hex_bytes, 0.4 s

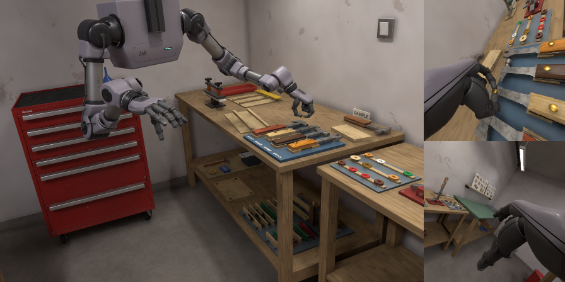R -149 330 966, 49 83 -28, 65 -56 -52, 96, tips 15 -12 123, 26 105 124, 5 106 125, -16 106 122, -40 102 103. L 385 525 1545, 1 100 0, -93 1 37, 2, tips 15 -34 108, 22 -57 109, 5 -44 64, -12 -42 56, -28 -39 52. Base. Camera 606, -3 36 93, 100 8 0

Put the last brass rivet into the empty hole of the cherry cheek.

8008008008008008000008008008008008008008008008008008008008008008009C5C587FB800800800FFF800800800800800800800800800800800800800800800800800800
